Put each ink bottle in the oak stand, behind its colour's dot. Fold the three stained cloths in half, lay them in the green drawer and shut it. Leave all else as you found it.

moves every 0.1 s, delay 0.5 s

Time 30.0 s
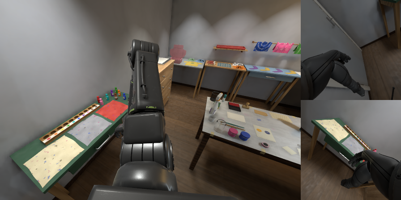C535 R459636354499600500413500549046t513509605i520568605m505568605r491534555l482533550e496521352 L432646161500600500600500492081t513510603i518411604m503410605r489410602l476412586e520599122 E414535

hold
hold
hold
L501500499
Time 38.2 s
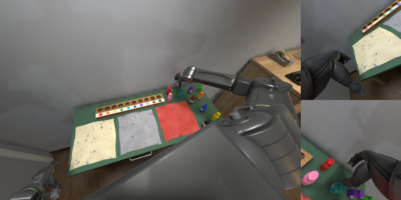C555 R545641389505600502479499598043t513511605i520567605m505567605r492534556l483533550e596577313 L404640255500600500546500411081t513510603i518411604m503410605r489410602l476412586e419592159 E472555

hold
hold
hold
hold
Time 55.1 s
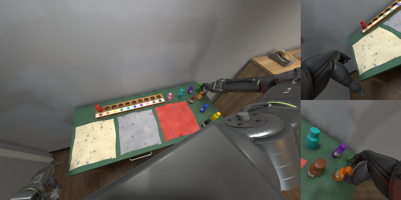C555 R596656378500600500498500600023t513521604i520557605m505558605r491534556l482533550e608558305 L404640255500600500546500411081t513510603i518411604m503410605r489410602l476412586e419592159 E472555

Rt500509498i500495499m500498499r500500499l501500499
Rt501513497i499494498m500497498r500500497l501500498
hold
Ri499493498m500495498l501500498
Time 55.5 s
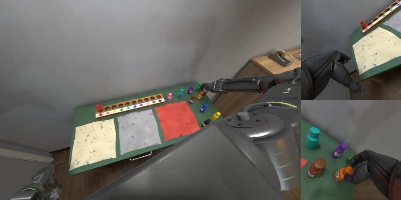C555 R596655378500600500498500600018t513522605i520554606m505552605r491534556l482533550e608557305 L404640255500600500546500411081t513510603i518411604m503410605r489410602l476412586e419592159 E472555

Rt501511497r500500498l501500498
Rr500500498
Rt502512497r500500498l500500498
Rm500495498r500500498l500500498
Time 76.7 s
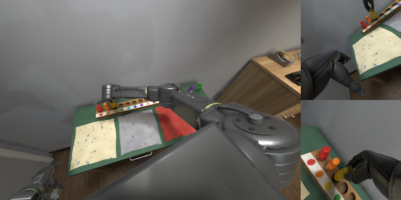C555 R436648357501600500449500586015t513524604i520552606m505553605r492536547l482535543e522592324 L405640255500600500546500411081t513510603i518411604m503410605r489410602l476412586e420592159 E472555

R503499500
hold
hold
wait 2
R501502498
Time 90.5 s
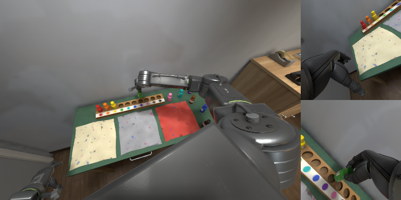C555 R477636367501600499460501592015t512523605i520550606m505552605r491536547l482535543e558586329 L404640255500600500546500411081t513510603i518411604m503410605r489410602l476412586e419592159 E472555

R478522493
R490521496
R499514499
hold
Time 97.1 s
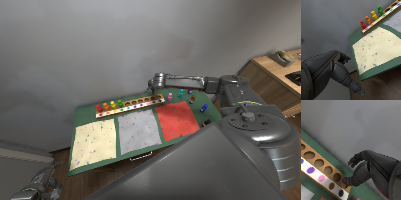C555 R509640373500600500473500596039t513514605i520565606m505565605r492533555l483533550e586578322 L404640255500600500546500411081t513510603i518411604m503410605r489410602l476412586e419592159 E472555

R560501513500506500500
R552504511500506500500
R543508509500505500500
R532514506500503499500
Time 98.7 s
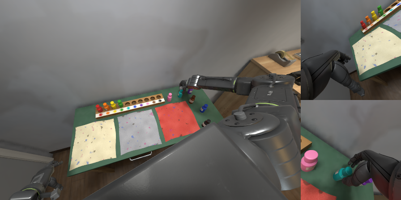C555 R560656385500600499489501599039t513514605i520565606m505565605r492533555l483533550e600570312 L404640255500600500546500411081t513510603i518411604m503410605r489410602l476412586e419592159 E472555

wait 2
R499499498t500502499i500497499m500499499
Rt500507499i500495499m500497499r500500499l500500499
Rt500502500m500498500r500501500l499500500
R500499498t500504500i500495500m500496500l500500501
Rt500503500i500496500m500496500r500500501l500500501
Rt500504500i500496500m500496500
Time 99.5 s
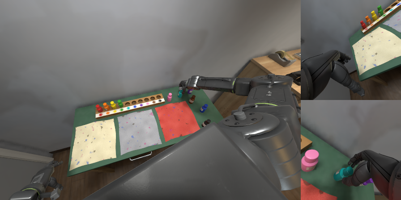C555 R560656385501600499489501599038t513514605i520565606m505565605r492533555l483533550e600570312 L404640255500600500546500411081t513510603i518411604m503410605r489410602l476412586e419592159 E472555

Rt500504500i500496500m500496500
Rt500504500i500496500m500496500
Rt500504500i500496500m500496500
Rt500504500i500495500m500496500
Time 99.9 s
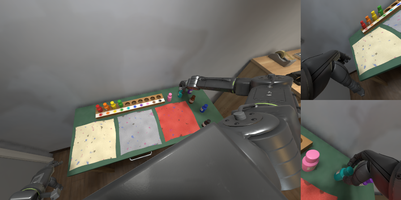C555 R559656384501600499489501599029t513518604i520559605m505561605r492534555l482533550e600570312 L404640255500600500546500411081t513510603i518411604m503410605r489410602l476412586e419592159 E472555

Rt500499500i500501500m500496500
Rt500501500i500499500m501500500
R500499499t501507498i500497499m500499499r500500499l500500499
Rt501512497i499494499m500497499r500500497l500500498
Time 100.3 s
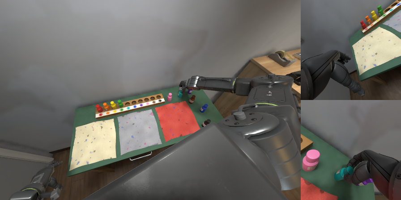C555 R559656384501600499489501599020t513523604i520554605m505556605r492534556l482533550e600570312 L404640255500600500546500411081t513510603i518411604m503410605r489410602l476412586e419592159 E472555

Rt501510498l501500498
Ri499494498m500496499r500500497l501500498
Rl501500498
Rr500500498
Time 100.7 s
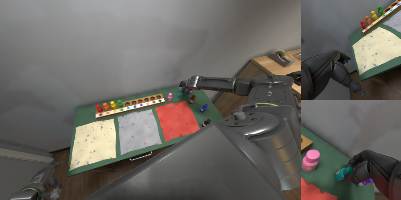C555 R559656384501600499489501599019t513522605i520554606m506554605r492534556l482533550e600570312 L404640255500600500546500411081t513510603i518411604m503410605r489410602l476412586e419592159 E472555

Rt501510497r500500498l500500498
Rr500500498
Rr500500498l500500498
R500498499r500500498
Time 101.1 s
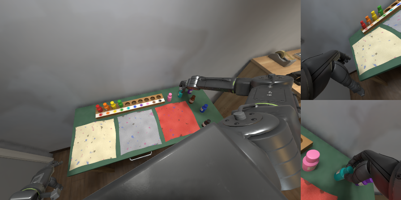C555 R559656384501600499489501599016t513524605i520553606m505554605r492534553l483533548e600570312 L404640255500600500546500411081t513510603i518411604m503410605r489410602l476412586e419592159 E472555

R500490499t501510497m500496498r500501498l500501498
R500479499i499494498
R500465499t501511497
R498453499
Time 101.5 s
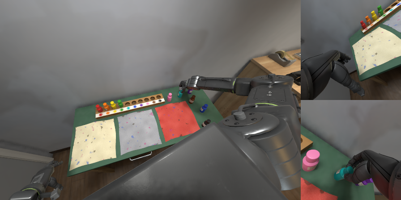C555 R559656384501600499489501599016t513524604i520553605m505554605r492534550l482533546e600570312 L404640255500600500546500411081t513510603i518411604m503410605r489410602l476412586e419592159 E472555

R493446498r499501499l500501499
R484446496500499500500t501512497i499493498m499495498
R467460492500496500500
R451476489500493500500t502512497r500501499
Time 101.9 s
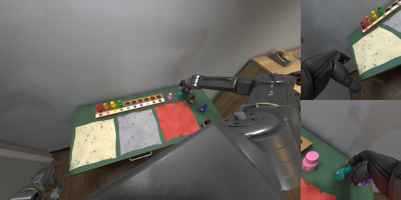C555 R559652384501600499490501599016t513524604i520553605m506554605r492534548l482534544e602567311 L404640255500600500546500411081t513510603i518411604m503410605r489410602l476412586e419592159 E472555

R439491486500491500500e484514516
R435497486500490501500
R434500486500490501500
R435502485500491500500
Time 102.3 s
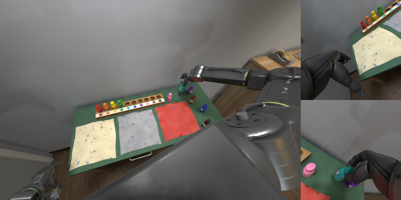C555 R556634384501600500489500599016t513525604i520553605m505554605r491535547l482535543e605560310 L404640255500600500546500411081t513510603i518411604m503410605r489410602l476412586e419592159 E472555

R435504484500493500500
R435504484500495501500
R435506484500496501500
R435507484500496501500
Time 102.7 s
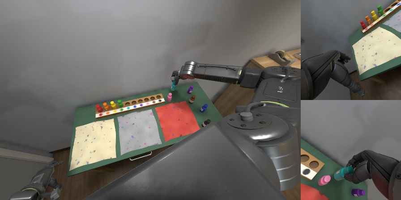C555 R535630379501600500479500598016t513525604i521553605m505554605r491536547l482535543e599566315 L404640255500600500546500411081t513510603i518411604m503410605r489410602l476412586e419592159 E472555

R435508483500496500500e451523517
R436508484500496500500
R436508484501495500500
R436508484501496501500
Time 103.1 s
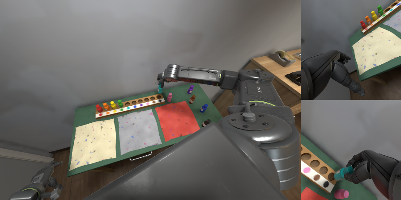C555 R512632375500600500471501596016t513525604i521553605m505554605r491536547l482535542e586576323 L404640255500600500546500411081t513510603i518411604m503410605r489410602l476412586e419592159 E472555

R437509484500496501500
R440510484500496501500
R450515486500496500500e453511499
R462521490e462510496
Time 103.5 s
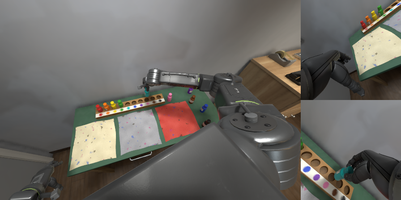C555 R490635370501600499466501594016t513525604i521553605m505554605r491536547l482535542e568584328 L404640255500600500546500411081t513510603i518411604m503410605r489410602l476412586e419592159 E472555

R478523494e476509495
R491522497e487509494
R499514498e496505496
hold
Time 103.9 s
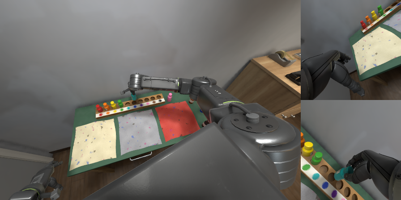C555 R468639364500600499461501592016t513525604i521553605m505554605r491536547l482535542e550590329 L404640255500600500546500411081t513510603i518411604m503410605r489410602l476412586e419592159 E472555

hold
R501500500t500511497i498493498
hold
hold
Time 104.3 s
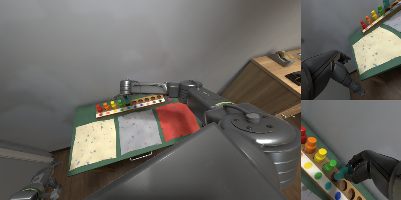C555 R460647363501600499460501592016t513525604i521553605m505554605r491536547l482535542e543592327 L405640255500600500546500411081t513510603i518411604m503410605r489410602l476412586e420591159 E472555

hold
hold
R502499499
R502499500
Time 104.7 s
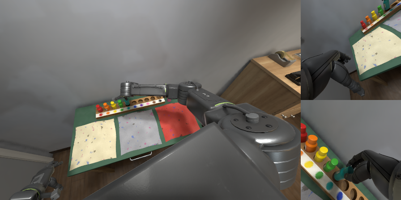C555 R459648363500600500460501592016t513525604i520553605m505554605r491536547l482535542e543593327 L404640255500600500546500411081t513510603i518411604m503410605r489410602l476412586e419592159 E472555

hold
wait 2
R501503498
R500507498
R500510498
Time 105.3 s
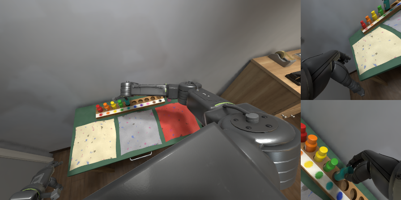C555 R460648363500600500460501592016t512525604i520553605m505554605r491536547l482535542e543593327 L404640255500600500546500411081t513510603i518411604m503410605r489410602l476412586e419592159 E472555

R501511498
R501512499
R501511499
R501507500
hold
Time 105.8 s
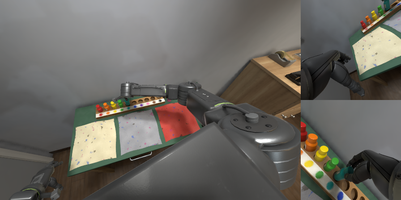C555 R459650362500600500460501592016t512525604i520553605m505554605r491536547l482535542e543593327 L404640255500600500546500411081t513510603i518411604m503410605r489410602l476412586e419592159 E472555

hold
hold
Rt501509498i499494499m500497499
Rt500503500i500498500m500499500
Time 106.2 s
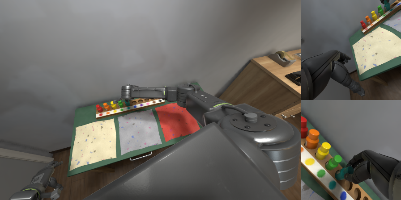C555 R460654362500600499460501592016t512525604i520553605m505554605r491536547l482535542e542595325 L404640255500600500546500411081t513510603i518411604m503410605r489410602l476412586e419592159 E472555

Rt500499500i500501500m500501500
Rt500499500m500501500
Rt500499500i500502500m500502500
Rt500498500i500503500m500503500
Rt500495500i500506500m500506500r500499501l500500501
Rt500493500i500507500m500506500
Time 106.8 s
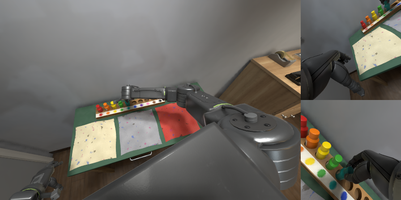C555 R459654362500600500460501592017t512524605i520553606m505554605r491536547l482535542e542595325 L404640255500600500546500411081t513510603i518411604m503410605r489410602l476412586e419592159 E472555

Rm500505500r500499505l500499503
Rr500499504l501498505
Rm501501500
Rr500499504l500500503
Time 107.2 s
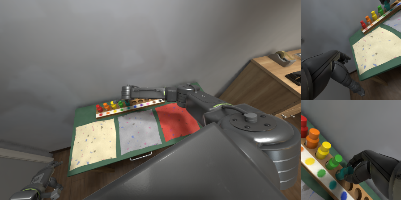C555 R460654362500600500460501592024t512521605i520558606m505558605r492536547l482535543e542595325 L404640255500600500546500411081t513510603i518411604m503410605r489410602l476412586e419592159 E472555

Rr500500504l500500501
Rl500500501
Rt501500500l500500501
hold
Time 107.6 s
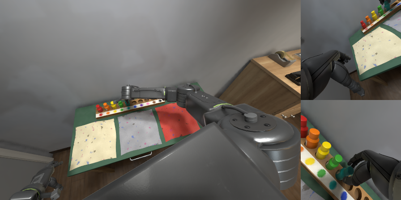C555 R460654362500600500460501592034t512516605i520563606m505563605r492534551l482533547e542595325 L404640255500600500546500411081t513510603i518411604m503410605r489410602l476412586e419592159 E472555

hold
R501491499i500501499m500501500
R502481499t500498499i500502499m500502500
R506470499t500498500i500502500
R514465499
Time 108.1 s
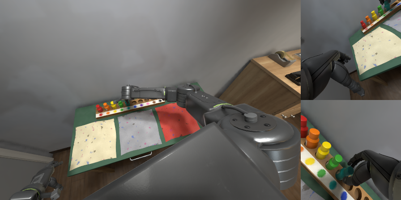C555 R460654362500600500460501592035t513515605i520563606m506563605r492534555l482533549e542595325 L404640255500600500546500411081t513510603i518411604m503410605r489410602l476412586e419592159 E472555

R529470498500503500500e529487508
R545480496500506500500
R557490495500508500500
R564496495500508500500
R566499495500508499500
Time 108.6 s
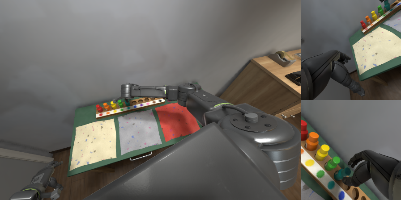C555 R461647362500600500460500592038t513514604i520565605m506565605r492534555l482533549e546593327 L404640255500600500546500411081t513510603i518411604m503410605r489410602l476412586e420592159 E472555

R567500495500508499500
R566500494499508499500e555481486
R567500494499508500500e554476484
R566500494499508500500e552473482
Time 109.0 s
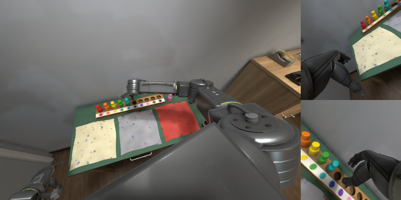C555 R476640361500600500466500594039t513513605i520565605m506565605r492534555l482533549e562589327 L404640255500600500546500411081t513510603i518411604m503410605r489410602l476412586e419592159 E472555

R567500494500508500500e549469480
R566500494500508499500
R566500494500508499500
R565499494500508499500
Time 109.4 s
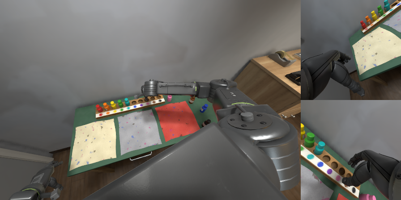C555 R498640359500600500475500597039t513513605i520565605m506565605r492534555l482533549e581583322 L404640255500600500546500411081t513510603i518411604m503410605r489410602l476412586e419592159 E472555

R565499494500508500500i500501500m500501500
R565499495500508500500
R565499495499508500500
R565499494499508500500
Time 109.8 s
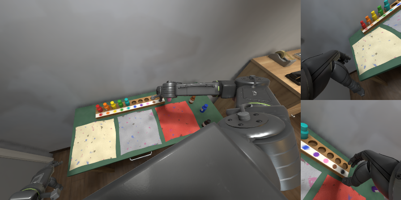C555 R521640357500600500485500599039t513513605i520565605m506565605r492534555l482533549e597572314 L404640255500600500546500411081t513510603i518411604m503410605r489410602l476412586e419592159 E472555

R565499494500508499500
R565499494500508499500
R565499495500508499500
R564501494500508500500
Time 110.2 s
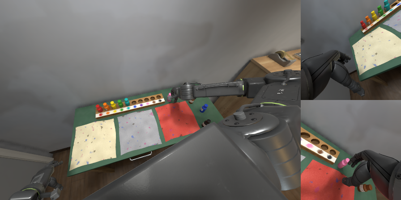C555 R544640355500600500494500600039t513513605i520566605m506566605r492534555l482533549e608557306 L404640255500600500546500411081t513510603i518411604m503410605r489410602l476412586e419592159 E472555

R561502494500508500500
R552505495500508500500
R542509496500506499500
R530514497500504499500
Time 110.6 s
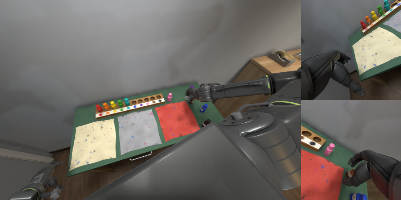C555 R567640353500600500504500600040t513513605i520566605m506566605r492534555l482533549e612543299 L404640255500600500546500411081t513510603i518411604m503410605r489410602l476412586e419592159 E472555

R522519498
R512524499
R505527499i500499500m500499500
R501526499
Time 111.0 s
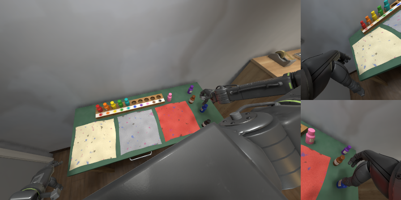C555 R587641352500600500514500599040t513513605i520566605m506566605r492534555l482533549e613537295 L404640255500600500546500411081t513510603i518411604m503410605r489410602l476412586e419592159 E472555

R499522499
R499514499
hold
hold
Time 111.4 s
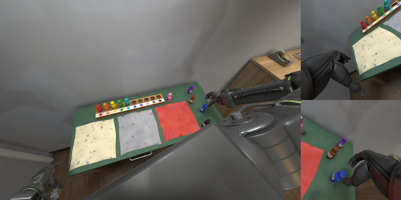C555 R595648351500600500516500599040t513513605i520566605m506566605r492534555l482533549e613542296 L404640255500600500546500411081t513510603i518411604m503410605r489410602l476412586e419592159 E472555

hold
hold
hold
hold
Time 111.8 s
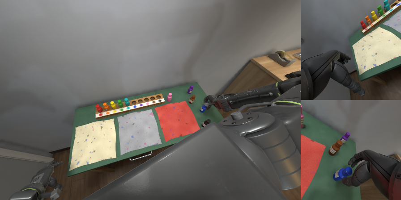C555 R595656351500600500516500599039t513513605i520565605m506565605r492534555l482533549e613547298 L404640255500600500546500411081t513510603i518411604m503410605r489410602l476412586e419592159 E472555

R498499499
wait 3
Rt500503500i500497500m500498500l501499501
R500500500t500506500i500495500m500495500
Ri500495500
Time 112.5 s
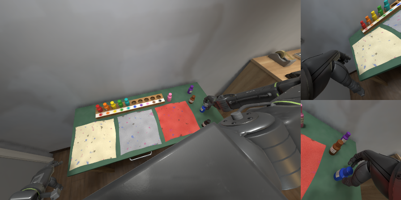C555 R595656351500600500516500599039t513513605i520565605m506565605r492534555l482533549e613547298 L404640255500600500546500411081t513510603i518411604m503410605r489410602l476412586e419592159 E472555

Rt500505500i500495500m500495500
Rt500505500i500495500m500495500
Rt500505500i500494500m500495500
Rt500505500i500494500m500495500
Rt500505500i500494500m500495500
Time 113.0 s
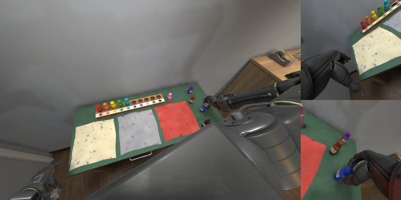C555 R595656351500600500516500599030t513518605i520560605m506561605r492534555l482532550e613547298 L404640255500600500546500411081t513510603i518411604m503410605r489410602l476412586e419592159 E472555

Rt500501500i500499500m500495500
Rt500506498i499498499m500499499
Rt501511496i499496498m499498498r500500498l500500498
Rt501513496i499495498m499497498
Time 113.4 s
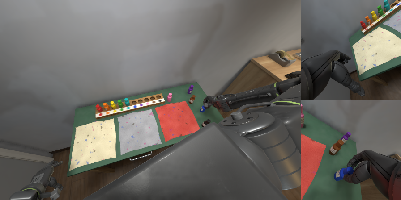C555 R595656351500600500516500599019t513523605i520554606m506555605r492534555l482532550e613547298 L404640255500600500546500411081t513510603i518411604m503410605r489410602l476412586e419592159 E472555

Rt501511497i499494498m500495498r500500497l501500498
Rm500495498l501500498
Rr500500498
Rr500500498l500500498
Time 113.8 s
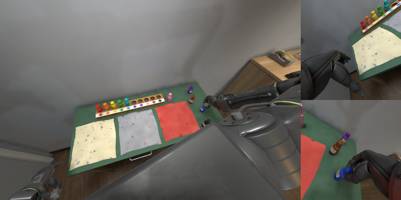C555 R595656351500600500516500599017t513524605i520553605m505554605r492534555l482532550e613547298 L404640255500600500546500411081t513510603i518411604m503410605r489410602l476412586e419592159 E472555

Ri499493498r500500498l500500498
Rt500511497m500495498r500500498
R499498499r500500498l500501498
R499491499r500500498
R499481499
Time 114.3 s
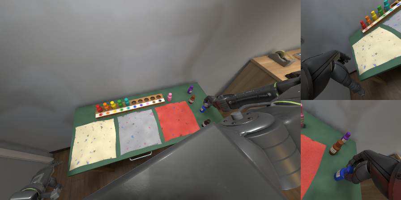C555 R595656351500600500516500599016t513525604i520553605m505554605r492534552l483533547e613547298 L404640255500600500546500411081t513510603i518411604m503410605r489410602l476412586e419592159 E472555

R499467499
R496458500t501512497r500501499l500501499
R482458501500498500500
R464466503500495500500
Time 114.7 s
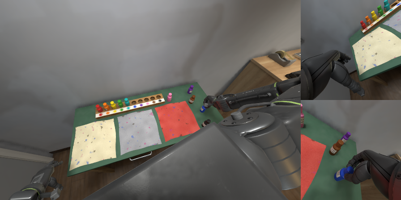C555 R594655351500600500516500599016t512525604i520553605m505554605r492534549l482533544e613546298 L404640255500600500546500411081t513510603i518411604m503410605r489410602l476412586e419592159 E472555

R449479505500493500500
R441491507500493500500r499501499l500501500
R437498507500492501500
R436500507500492501500
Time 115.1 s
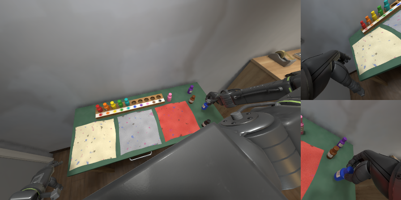C555 R593643351501600500516500599016t512525604i520553605m505554605r492534548l482534543e614537294 L404640255500600500546500411081t513510603i518411604m503410605r489410602l476412586e419592159 E472555

R436499506500492501500
R436499506500492500500
R436499506500492500500
R436500506500492500500
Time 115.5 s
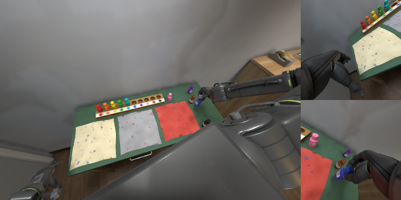C555 R574637354501600500507500600016t512525604i520553605m505554605r491535547l482535543e613540297 L404640255500600500546500411081t513510603i518411604m503410605r489410602l476412586e419592159 E472555

R436500507500493501500
R436500507500493501500e471544524
R437499506500492501500e466541524
R437499506501492500500e462537525
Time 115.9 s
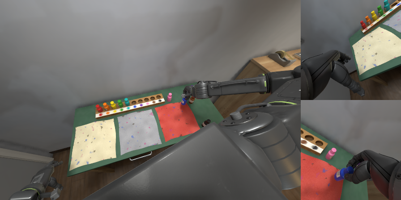C555 R551638356501600500497500600016t512525604i520553605m505554605r491535547l482535543e609554304 L404640255500600500546500411081t513510603i518411604m503410605r489410602l476412586e419592159 E472555

R437499505501492500500
R436499506501492500500
R436499506500492500500
R437499506500492501500
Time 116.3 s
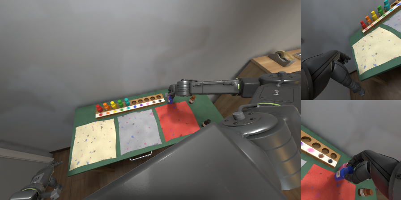C555 R529638359500600499488501599016t512525604i520553605m505554605r491535547l482535543e600570312 L404640255500600500546500411081t513510603i518411604m503410605r489410602l476412586e419592159 E472555

R437499506500492501500
R438500506501493501500
R440502505501492501500e447512513
R444505505501493501500
